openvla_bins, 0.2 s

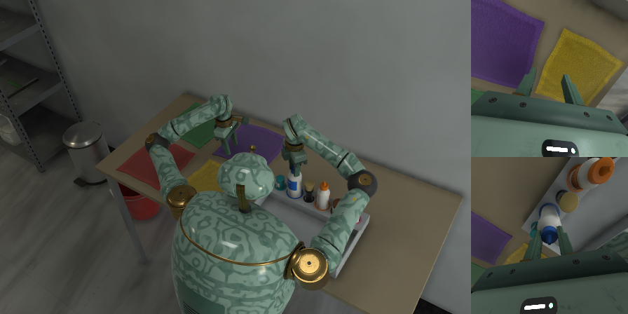R 216 47 1656, 8 71 70, 31 65 -69, 29. L -17 -40 1816, 19 75 64, -46 64 -61, 50. Base. Camera 1379, -8 -71 -70

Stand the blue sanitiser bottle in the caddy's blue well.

128 132 132 128 128 128 57 128 128 128 128 128 128 116 128 128 128
